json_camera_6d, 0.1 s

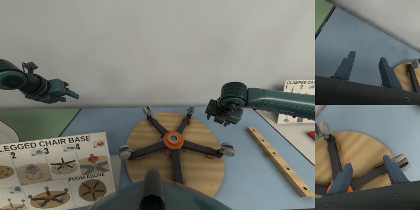R 274 70 482, 26 47 84, 82 36 -45, 62. L -396 -32 473, -2 22 98, 96 -26 7, 48. Base. Camera 585, 0 -77 -64
{"right": {"position": [0.274, 0.070, 0.482], "rotation": [0.516, -0.804, 0.295, 0.817, 0.360, -0.450], "gripper": 0.062}, "left": {"position": [-0.396, -0.032, 0.473], "rotation": [-0.267, -0.941, 0.206, 0.963, -0.257, 0.074], "gripper": 0.048}, "base": [0.000, 0.000, 0.000]}

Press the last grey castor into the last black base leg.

{"done": true}
